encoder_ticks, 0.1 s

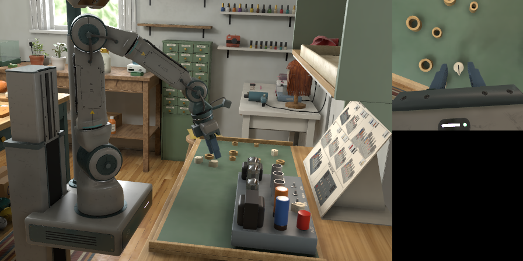R joints -44 -9 -20 133 -3 35 -2, 398 148 59, 31 16 -94, 47 -88 0, 40. Torso joints 363. Base. Camera 545 -1118 496, -16 95 -28, 98 17 4
1543,1945,1821,3560,2013,2449,2028,40,363,0,0,2048

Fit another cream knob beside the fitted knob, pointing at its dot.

1543,1946,1820,3560,2016,2448,2025,40,363,0,0,2048
